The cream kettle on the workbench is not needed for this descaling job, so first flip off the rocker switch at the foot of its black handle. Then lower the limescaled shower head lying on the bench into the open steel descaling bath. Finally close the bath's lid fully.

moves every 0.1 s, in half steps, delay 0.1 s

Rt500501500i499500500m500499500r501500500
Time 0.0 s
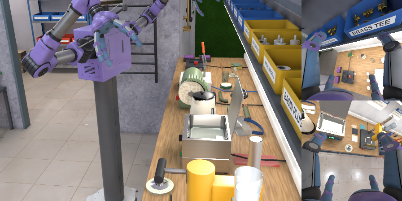C522 R467584603551578464435508425196t500390679i609500679m500609679r391500679 L601566889579555529542487410196t500610679i610500679m500390679r390500679

R508504503500498498500t500512500i488500500m500488500r512500500
R521508509503494496500
R544518519503490492500t500510499i490500499m500490499r510500499
R566526530505484491500t500506499i491500499m500491499r509500499
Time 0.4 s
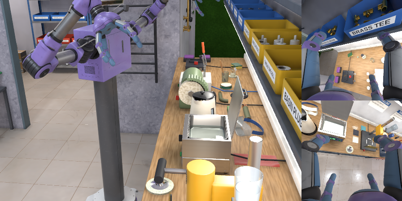C522 R472585605554577467438511422174t500403679i597500679m500597679r403500679 L601566889579555529542487410196t500610679i610500679m500390679r390500679

R581530538508480487500t500505500i496500500m500496500r504500500
R589532540508480485500
R591534544508478485500t500504502i486500502m500486502r514500502
R591534544506478485500t500502500i497500500m500497500r503500500
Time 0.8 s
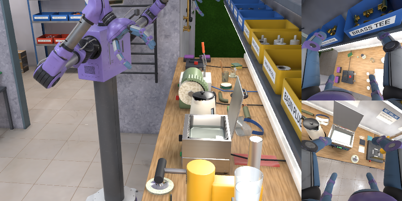C522 R489591613564574479450520416165t500408679i592500679m500592679r408500679 L601566889579555529542487410196t500610679i610500679m500390679r390500679

R591532544506480485500t500503500i495500500m500495500r505500500
R590532546508480485500t500515500i481500500m500481500r519500500
R590534548508478485500t500500499i503500499m500503499r496500499
R588536545506480485500i509500499m500509499r491500499
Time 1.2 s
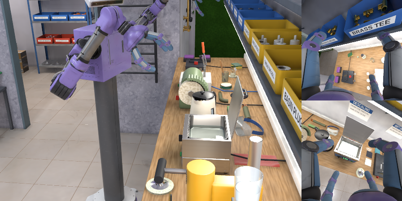C522 R509599623574567494466529411139t500418680i576500680m500576680r424500680 L601566889579555529542487410196t500610679i610500679m500390679r390500679

R588536547506480485500t500492499
R588534549506480485500
R588534549506482485500
R585536551506482487500
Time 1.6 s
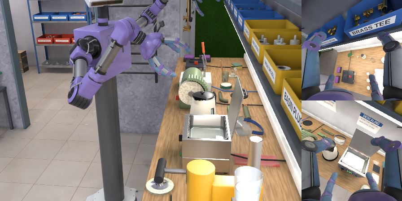C522 R528606634581558509484536408160t500410679i589500679m500589679r411500679 L601566889578555529542487410196t500610679i610500679m500390679r390500679

R585536553506482487500
R585534553504484486500
R585534555504484488500
R585534555503484490500
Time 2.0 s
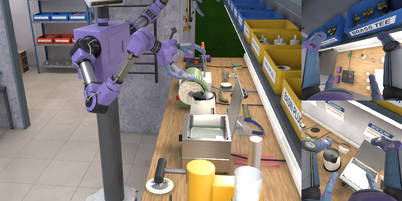C522 R546613646584550522499541409160t500410679i589500679m500589679r411500679 L601566889578555529542487410196t500610679i610500679m500390679r390500679

R585532555503486490500
R585532555501486492500
R585532555501486494500
R587532555501486496500
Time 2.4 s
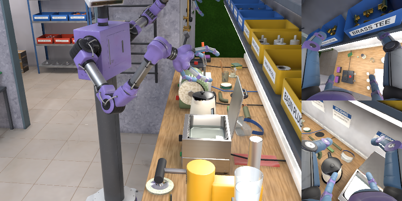C522 R565620659584544533513542410160t500410679i589500679m500589679r411500679 L601566889578555529542487410196t500610679i610500679m500390679r390500679

R585532553499488496500
R585532553496488497500
R587534551496488499500
R590536548496488499500
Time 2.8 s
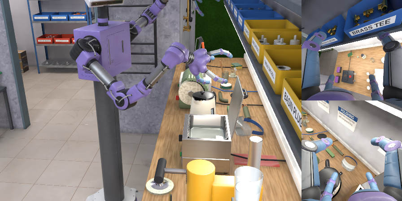C522 R586628673580543541524540412160t500410679i589500679m500589679r411500679 L601566889578555529542487410196t500610679i610500679m500390679r390500679

R589540540494488501500
R588546531491488503500
R586554523489488504500
R583562512487490506500
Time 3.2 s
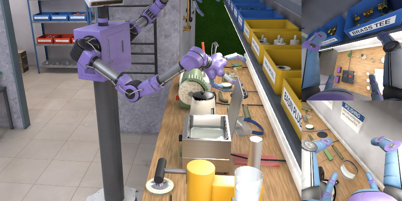C522 R603637680575546547532537413160t500410679i589500679m500589679r411500679 L601566889578555529542487410196t500610679i610500679m500390679r390500679

R572572503487492508500
R555584498486492510500
R536596491488494510500
R516602484488494510500
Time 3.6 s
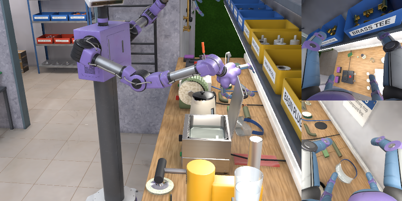C522 R617654682568555548537531412160t500410679i589500679m500589679r411500679 L601566889579555529542487410196t500610679i610500679m500390679r390500679

R501600480490496513500
R489596476492496513500
R487578480495498509500
R486554486495498507500
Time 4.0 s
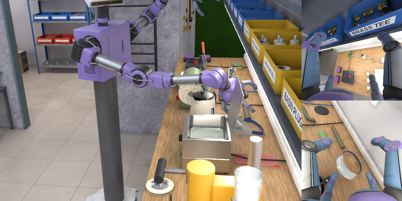C522 R617677678561564547538528412160t500410679i589500679m500589679r411500679 L601566889579555529542487410196t500610679i610500679m500390679r390500679

R491528491
R497510495
hold
hold
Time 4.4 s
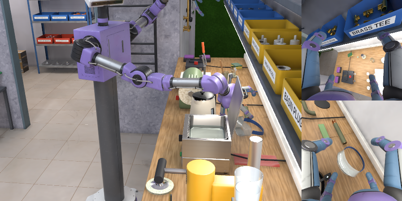C522 R615681677559566546538528412160t500410679i589500679m500589679r411500679 L601566889579555529542487410196t500610679i610500679m500390679r390500679

R500502498
R499510496
R497520491498500502500
R494534487495502503500
R490544482495502505500
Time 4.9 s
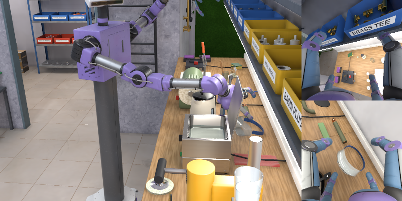C522 R615684676559567546538527412160t500410679i589500679m500589679r411500679 L601566889579555529542487410196t500610679i610500679m500390679r390500679

R489552482495502505500
R492548487495502503500
R493544493495502503500
R494540499499502504500
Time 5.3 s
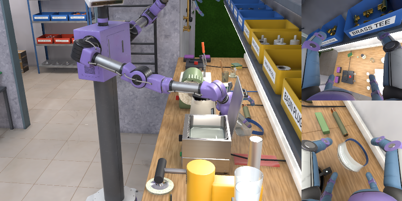C522 R613695672557570542536525410160t500410679i589500679m500589679r411500679 L601566889579555529542487410196t500610679i610500679m500390679r390500679

R493532505506502503500
R493522509510504501500
R495512509510504499500
R497506510510502499500
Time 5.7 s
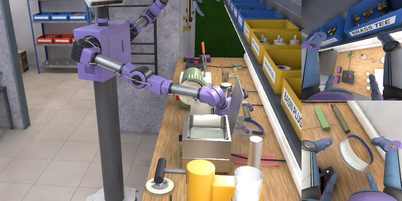C522 R611701674557569544533530410160t500410679i589500679m500589679r411500679 L601566889579555529542487410196t500610679i610500679m500390679r390500679

hold
hold
hold
R505414505500492500500
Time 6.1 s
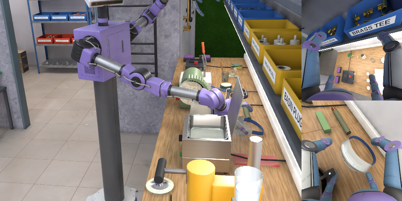C522 R611701675557568546533533411160t500410679i589500679m500589679r411500679 L601566889579555529542487410196t500610679i610500679m500390679r390500679

R511342508500484500500
R509368507
R501456504500494502500
hold
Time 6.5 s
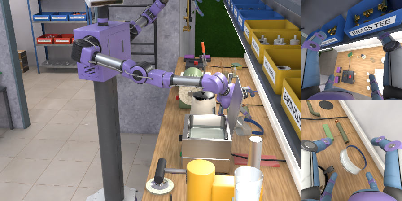C522 R612679676554568550539532414160t500410679i590500679m500590679r410500679 L601566889579555529542487410196t500610679i610500679m500390679r390500679

R500498500
hold
R500500500
R500498500t500510500i494500500m500494500r506500500
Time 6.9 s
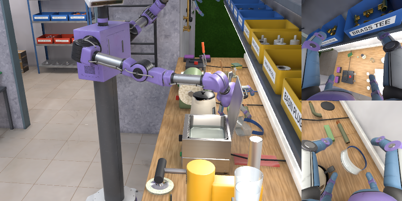C522 R612679676554568551540532414160t500410679i590500679m500590679r410500679 L601566889579555529542487410196t500610679i610500679m500390679r390500679

R505482505503502496500t500516500i488500500m500488500r512500500
R513464508505504493500t500513500i488500500m500488500r512500500
R518436515512506490500t500505500i488500500m500488500r512500500
R519412519516508486500i488500500m500488500r512500500
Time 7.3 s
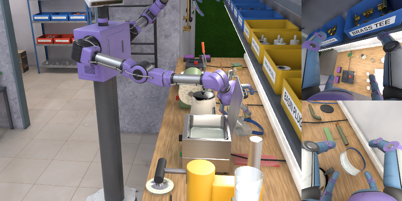C522 R614674677557564551539534414134t500425679i578500679m500578679r421500679 L601566889579555529542487410196t500610679i610500679m500390679r390500679

R511398520519510483500t500502500i488500500m500488500r512500500
R497400520521510481500t500505500i488500500m500488500r512500500
R478410513523510481500t500511500i488500500m500488500r512500500
R463420505525512481500t500512500i488500500m500488500r512500500
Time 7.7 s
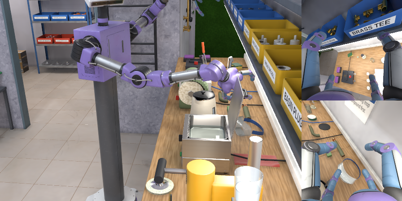C522 R616652681568549555538541417115t500429679i563500679m500563679r436500679 L601566889579555529542487410196t500610679i610500679m500390679r390500679

R446432496525512481500t500512500i488500500m500488500r512500500
R429440485527512480500t500512500i488500500m500488500r512500500
R417452472529512480500t500512500i488500500m500488500r512500500
R409464458529512480500t500512500i488500500m500488500r512500500
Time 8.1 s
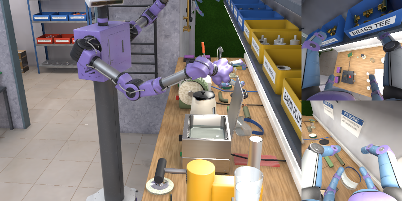C522 R603636680579529555536551422084t500445679i549500679m500549679r451500679 L601566889579555529542487410196t500610679i610500679m500390679r390500679

R409476446527512482500t500512500i495500500m500495500r510500500
R413488434527512482500t500512500i495500500m500495500r505500500
R420500423527514484500t500502499i494500498m500494498r505500498
R426508416525514483500t500510496i479500493m500479493r518500493
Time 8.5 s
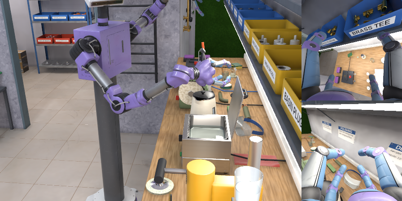C522 R585631667586509550535561429060t500460679i540500679m500540679r461500679 L601566889579555529542487410196t500610679i610500679m500390679r390500679

R432510413522516485500t500505499i494500498m500494498r507500498
R437514408522516485500t500514496i486500494m500486494r515500494
R439516406522518487500t500497503i510500504m500510504r490500504
R441518404522520487500
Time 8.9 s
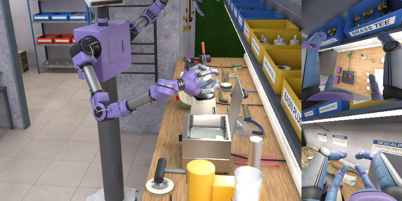C522 R572632651591494542534568435039t500468676i527500675m500527675r474500674 L601566889579555529542487410196t500610679i610500679m500390679r390500679

R443518405522522489500t500493503
R444518403522524491500
R444518403522524491500
R446516403523526493500
